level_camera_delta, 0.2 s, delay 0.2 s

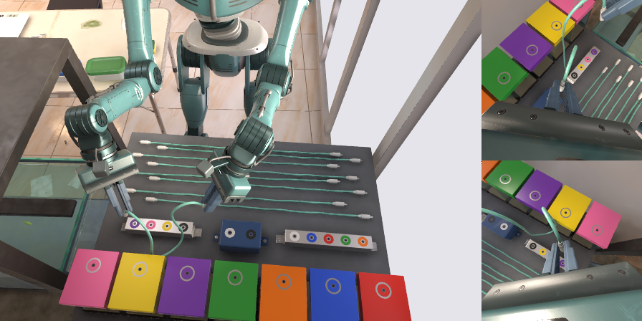R -266 668 295, 19 82 -54, -80 -18 -57, 10. L -79 677 309, -48 82 -31, -41 10 91, 10. Base. Camera 881, -1 85 53, 100 1 0

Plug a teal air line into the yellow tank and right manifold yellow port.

R518488442481516476490 L415544505493492528490
